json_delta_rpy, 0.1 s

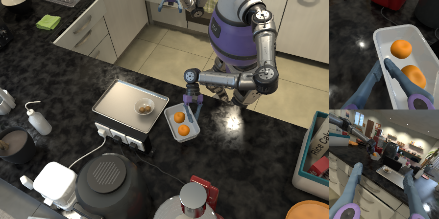R 394 -107 292, 37 92 -7, 92 -37 12, 100. L 495 504 109, 25 64 -73, 96 -9 25, 2. Camera 735 1185 1232, -10 -57 -81, -95 30 -10

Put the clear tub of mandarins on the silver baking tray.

{"left": {"position": {"x": 15.3, "y": -18.3, "z": 1.0}, "rotation": {"roll": -0.1, "pitch": -0.1, "yaw": -3.3}, "grip": 0.00}}
